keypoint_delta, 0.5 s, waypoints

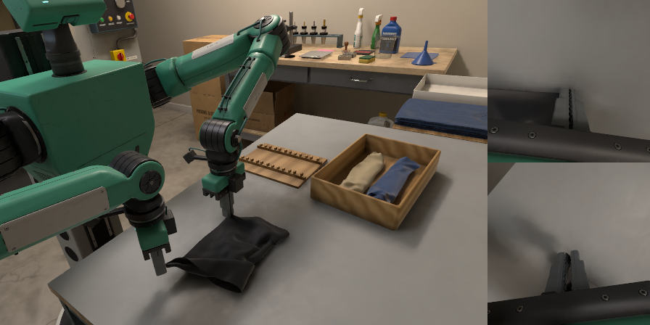R -196 467 452, 0 100 -1, -42 0 91, 8. L -71 489 647, 0 100 0, 57 0 82, 2. Base. Camera 514, -3 48 88, 100 6 0

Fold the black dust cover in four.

R497503498500500505501500496 L501500500496500496501500504 B500499500
